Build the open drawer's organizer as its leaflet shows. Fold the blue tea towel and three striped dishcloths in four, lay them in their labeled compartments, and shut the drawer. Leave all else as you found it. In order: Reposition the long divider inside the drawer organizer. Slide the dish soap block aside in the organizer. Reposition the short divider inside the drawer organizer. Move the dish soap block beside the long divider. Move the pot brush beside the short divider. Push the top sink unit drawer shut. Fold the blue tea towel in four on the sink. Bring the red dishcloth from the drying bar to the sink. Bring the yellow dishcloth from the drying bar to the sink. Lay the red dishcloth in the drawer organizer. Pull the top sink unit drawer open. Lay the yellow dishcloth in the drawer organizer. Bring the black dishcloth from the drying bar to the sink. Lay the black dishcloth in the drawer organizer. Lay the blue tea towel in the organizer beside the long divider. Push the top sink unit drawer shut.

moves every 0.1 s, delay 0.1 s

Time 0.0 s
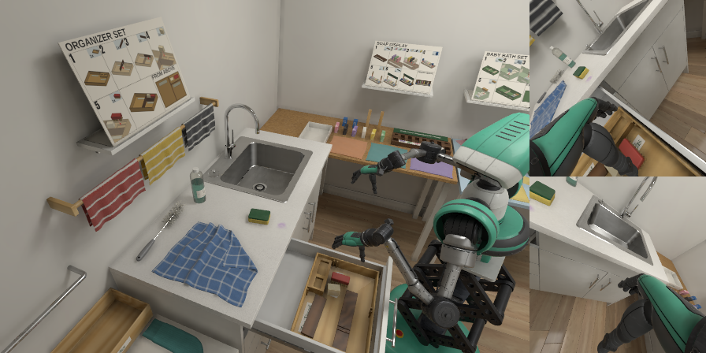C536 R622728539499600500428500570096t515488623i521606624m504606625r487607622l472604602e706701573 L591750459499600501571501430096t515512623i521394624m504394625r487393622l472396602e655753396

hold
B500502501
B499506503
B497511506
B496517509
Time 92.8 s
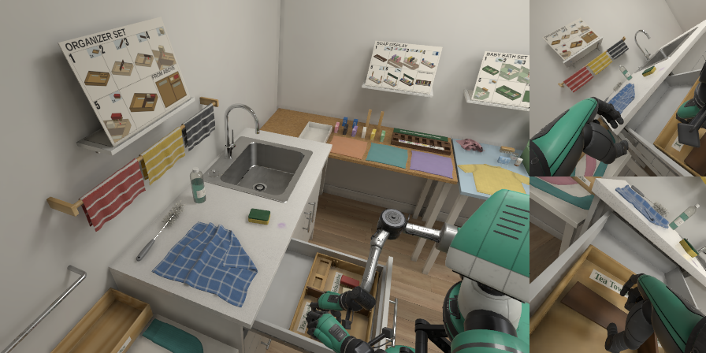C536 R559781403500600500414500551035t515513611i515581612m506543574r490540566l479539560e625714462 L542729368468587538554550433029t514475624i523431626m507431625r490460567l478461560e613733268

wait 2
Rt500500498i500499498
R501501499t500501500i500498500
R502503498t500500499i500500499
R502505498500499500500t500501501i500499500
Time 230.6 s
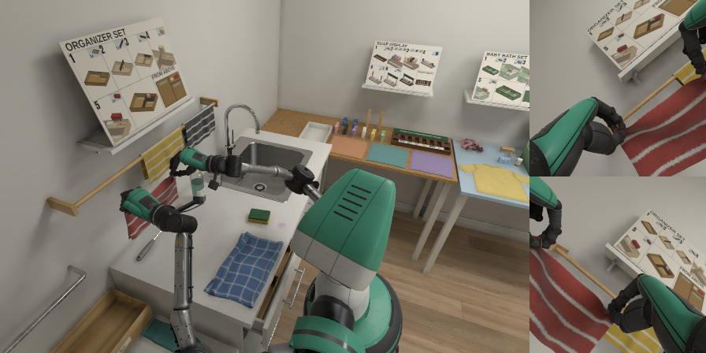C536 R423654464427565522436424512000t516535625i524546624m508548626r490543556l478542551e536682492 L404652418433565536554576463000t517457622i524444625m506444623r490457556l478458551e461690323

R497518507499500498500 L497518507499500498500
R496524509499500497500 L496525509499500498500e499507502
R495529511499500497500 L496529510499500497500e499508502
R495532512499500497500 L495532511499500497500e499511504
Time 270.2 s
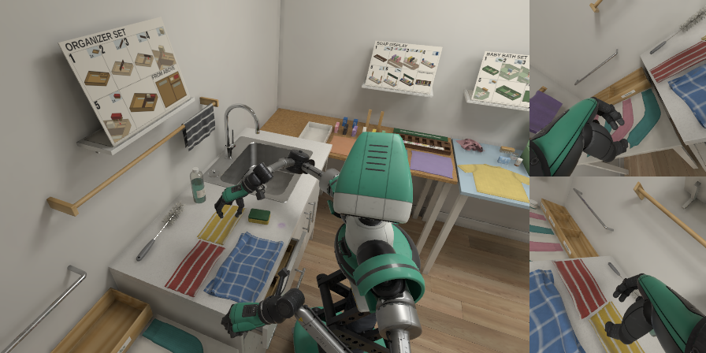C536 R467709470483599498402483487045t515517624i524576625m506577625r490540566l479539560e539696544 L484717363483598503598517487023t515472624i524434626m506434625r490460566l479461560e578698305

hold
hold
hold
hold
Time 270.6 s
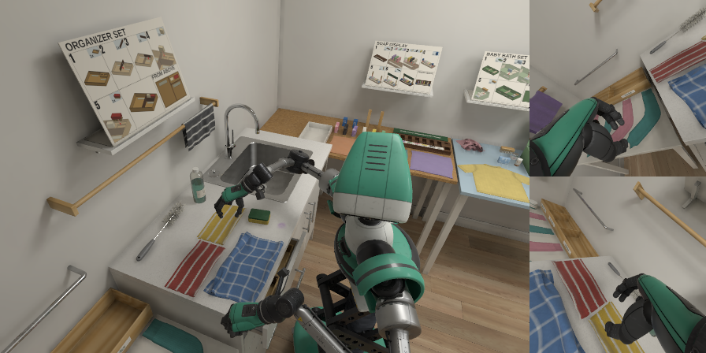C536 R467709470483599498402483487045t515517624i524576625m506577625r490540566l479539560e539696544 L483717363483599502598517487023t515472624i524434626m506434625r490460566l479461560e578698305

R500501498499499500500
R501502494497498499500
R501503489495497498500
R502503483492496497500
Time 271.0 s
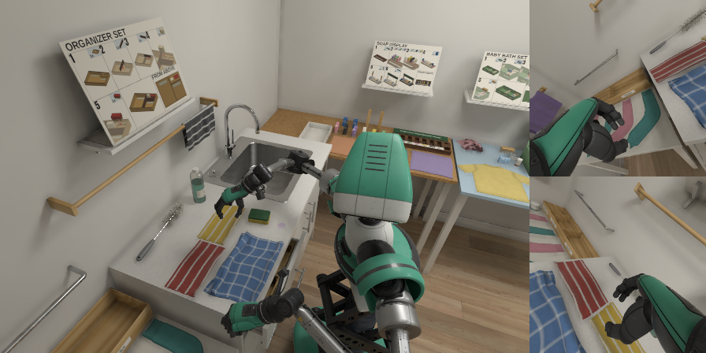C536 R467710469484599496402483487045t515517624i524576625m506577625r490540566l479539560e539696544 L483717363483599502598517486023t515472624i524434626m506434625r490460566l479461560e578698305

R503504478489495496500e499501499
R504504475486494496500e500501500
R505503471484493495500e499503499
R507502467481493493500e497506497
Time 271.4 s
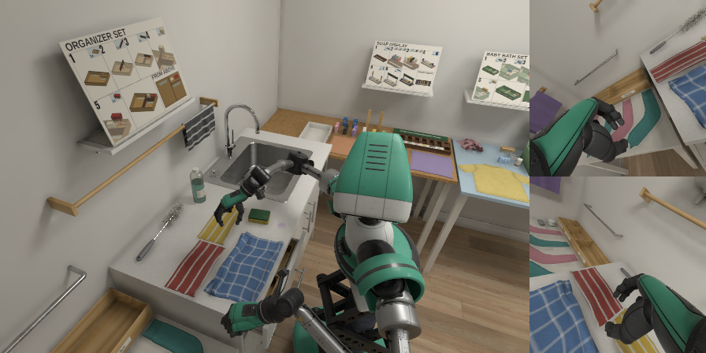C536 R468711460489597480403485482045t515517624i524576625m506577625r490540566l479539560e538697543 L483717363483599502598517486023t515472624i524434626m506434625r490460566l479461560e578698305

R508498464478493492500e498505498
R509495463475493491500e498507498
R510490462472494490500e498508498
R509486463469495489500e498508497
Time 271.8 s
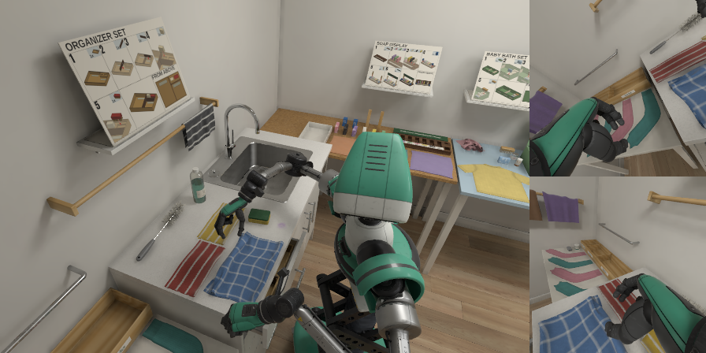C536 R472711444502587451404489475045t515517624i524576625m506577625r490540566l479539560e537699542 L483717363483599502598517486023t515472624i524434626m506434625r490460566l479461560e578698305

R507480465466496487500e498509497
R503474470464498485500e498509497
R499471476462501484500e498510496
R492467483461503482500e498511496
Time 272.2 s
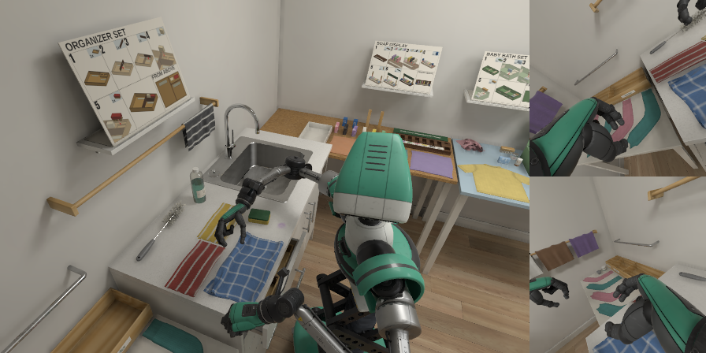C536 R475702427519554418404493474045t515517624i524576625m506577625r490540566l479539560e536703541 L483717363483599502598517486023t515472624i524434626m506434625r490460566l479461560e578698305

R484465492459506480500e498512495
R474467503458509479500e498512495
R466471514458512478500e498512495
R458480525458515476500e498513495
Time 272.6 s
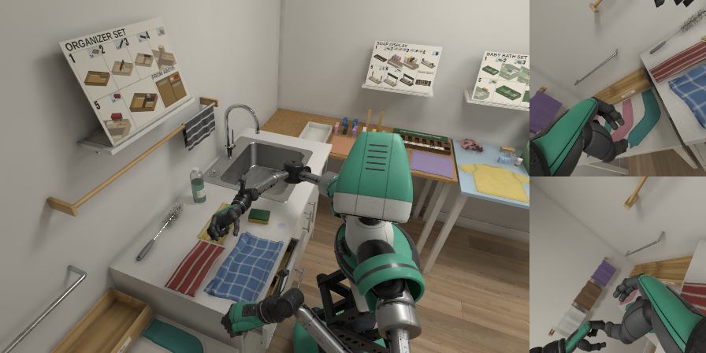C536 R469685423518494402402506481045t515517624i524576625m506577625r490540566l479539560e535707539 L483717363483598502598517486023t515472624i524434626m506434625r490460566l479461560e578698305

R451491536458518475500e499513495
R446505546459522474500e499513494
R446516552458524471500e497513492
R451522541456518465500e492511486
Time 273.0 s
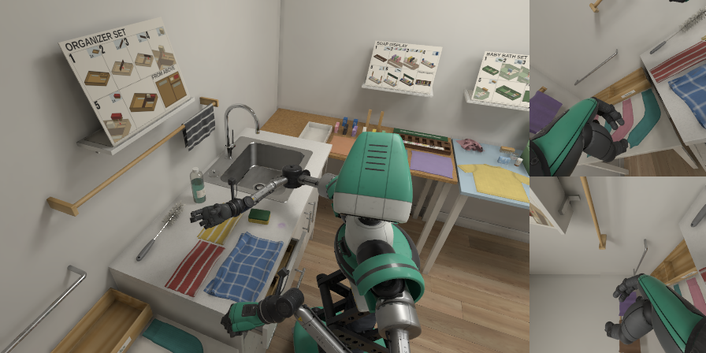C536 R448678438484438423405531494045t515517624i524576625m506577625r490540566l479539560e534712537 L483716363483598502598517486023t515472624i524434626m506434625r490460566l479461560e578698305

R462518516454506463500e486508479
R473511492453496463500e482504474
R481511478454492463500e482502472
R487513470455491463500e483500471
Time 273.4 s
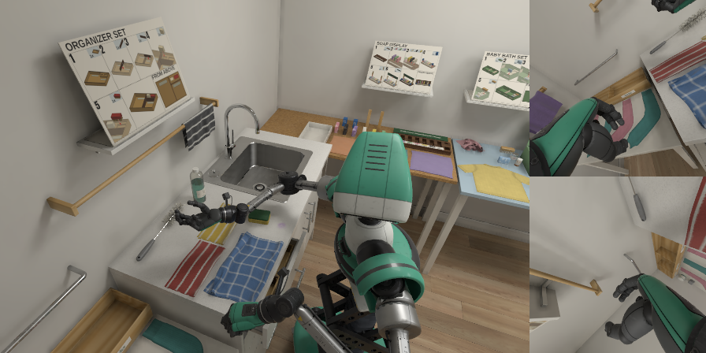C536 R430684449440424475430565472045t515516624i524576625m506577625r490540566l479539560e529716529 L483717363483599502598517487023t515472624i524434626m506434625r490460566l479461560e578698305

R493516464457491462500e484499471
R501520458459491461500e486499471
R508519454462491461500e488498472
R511513455464492462500e489494474
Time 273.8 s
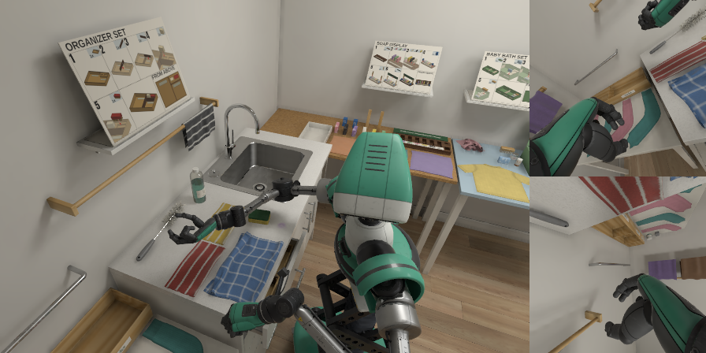C536 R425693436409460504471557423045t515516624i524576625m506577625r490540566l479539560e522717517 L483717363483599502598517486023t515472624i524434626m506434625r490460566l479461560e578698305

R508503467465497463500e489486479
R499489487466503463500e489474485
R491485506469510463500e491468491
R488499520476514461500e494473493
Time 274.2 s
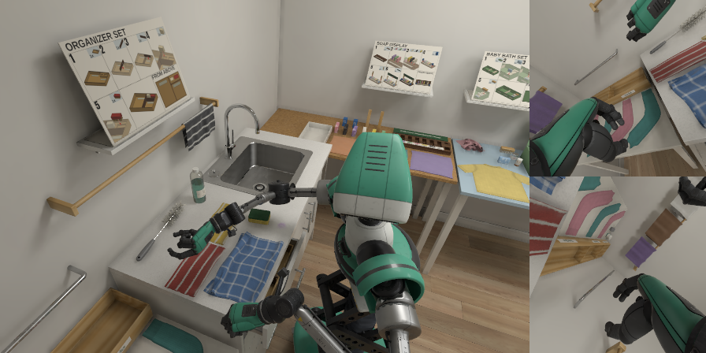C536 R426697423401515507495516401045t515516624i524576625m506577625r490540566l479539560e517711508 L483717363483599502598517486023t515472624i524434626m506434625r490460566l479461560e578698305

R490522529484515459500e497484494
R496536531489514459500e498492495
R504537528492511461500e498496494
R511532523493509464500e499497495
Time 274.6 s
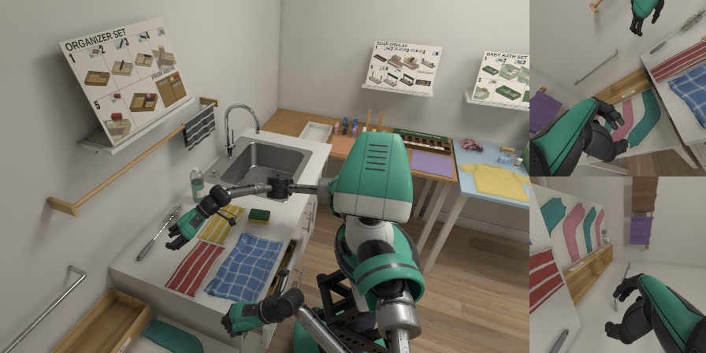C536 R423706433428569513477495403045t515516624i524576625m506577625r490540566l479539560e515703506 L483717363483598502598517486023t515472624i524434626m506434625r490460566l479461560e578698305

R515523518493507468500e499496496
R517517514493505472500e499497497
R517512510493504475500e499497497
R515508508495503479500
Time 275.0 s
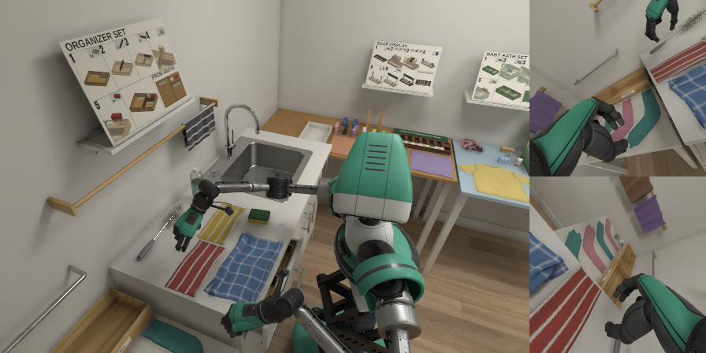C536 R431718441469595509465497406045t515516624i524576625m506577625r490540566l479539560e515702504 L483717363483599502598517486023t515472624i524434626m506434625r490460566l479461560e578698305

R513506506496502483500
R511503504496501487500
R508502503497501490500
R505501502499500494500
